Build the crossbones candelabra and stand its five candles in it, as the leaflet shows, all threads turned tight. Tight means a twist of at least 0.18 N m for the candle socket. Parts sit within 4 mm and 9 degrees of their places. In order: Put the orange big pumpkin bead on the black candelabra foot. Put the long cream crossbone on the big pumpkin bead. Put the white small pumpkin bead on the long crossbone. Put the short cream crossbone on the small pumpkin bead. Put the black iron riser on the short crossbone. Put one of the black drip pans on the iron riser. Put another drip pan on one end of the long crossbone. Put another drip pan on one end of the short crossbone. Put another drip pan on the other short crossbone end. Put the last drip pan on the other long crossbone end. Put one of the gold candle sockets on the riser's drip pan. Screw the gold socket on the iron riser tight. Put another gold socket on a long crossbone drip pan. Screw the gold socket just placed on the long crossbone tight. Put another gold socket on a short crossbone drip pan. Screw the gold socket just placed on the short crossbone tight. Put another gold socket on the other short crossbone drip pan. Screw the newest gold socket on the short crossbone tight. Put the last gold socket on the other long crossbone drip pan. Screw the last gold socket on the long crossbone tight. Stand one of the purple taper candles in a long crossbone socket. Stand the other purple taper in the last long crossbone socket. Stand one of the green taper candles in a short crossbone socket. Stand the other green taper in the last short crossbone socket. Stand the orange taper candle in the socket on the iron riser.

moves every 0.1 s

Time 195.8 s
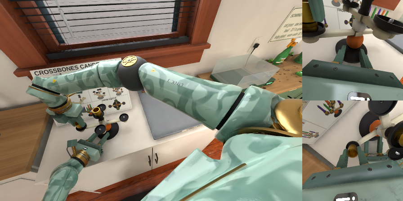C547 R419617319500600500598500479029e490548317 L440637318528530591596500471041e425616196 E463548

R500500501499551500500
R500500501499552500500
R500500501499552500500
R500500501499551500500
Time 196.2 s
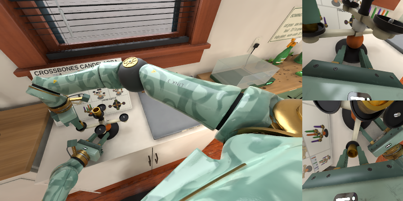C547 R419617319500600500554501416029e490549317 L440637318528530591596500471041e425616196 E463548

R501500501499551499500
R501500501499551499500e501507500
R501500501499551500500
R501500501499551500500
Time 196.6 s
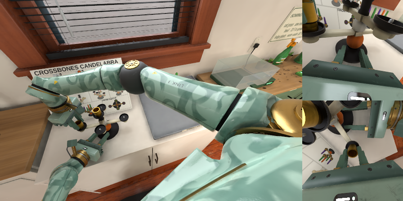C547 R419617319500600501480501402029e490551317 L440637318528530591596500471041e425616196 E463548

R501500501498551500500
R501500501498551500500
R501500501499552500500
R501500501499552500500
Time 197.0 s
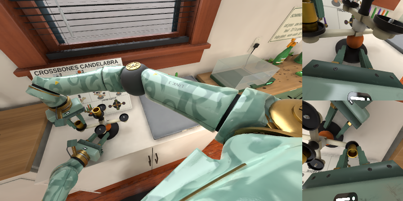C547 R419617319500600501417500444029e491553317 L440637318528530591596500471041e425616196 E463548

R501500501498551500500
R501500501498551500500
R500500501499551500500
R500500501499551500500
